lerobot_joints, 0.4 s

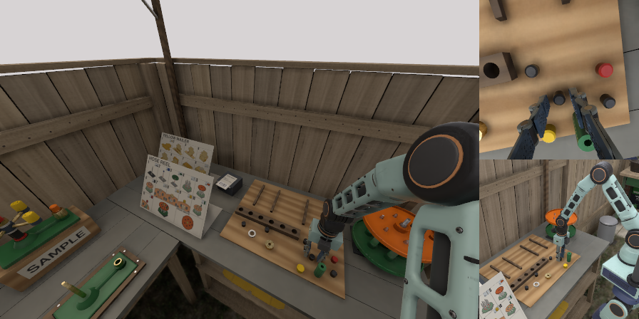R joints -18 36 4 119 -6 25 13, 420 157 40, 0 0 -100, 25 -97 0, 38. Torso joints 423. Base. Camera -12 191 727, 64 52 -57, 63 -77 0
{"j1.pos": -18.1, "j2.pos": 35.6, "j3.pos": 4.4, "j4.pos": 118.9, "j5.pos": -5.7, "j6.pos": 25.3, "j7.pos": 12.6, "grip.pos": 27, "t1.pos": 423.3, "forward.pos": 0.0, "left.pos": 0.0, "turn_left.pos": 0.0}

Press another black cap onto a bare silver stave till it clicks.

{"j1.pos": -18.0, "j2.pos": 36.0, "j3.pos": 4.4, "j4.pos": 119.3, "j5.pos": -5.8, "j6.pos": 24.0, "j7.pos": 12.5, "grip.pos": 0, "t1.pos": 423.3, "forward.pos": 0.1, "left.pos": 0.0, "turn_left.pos": 0.0}
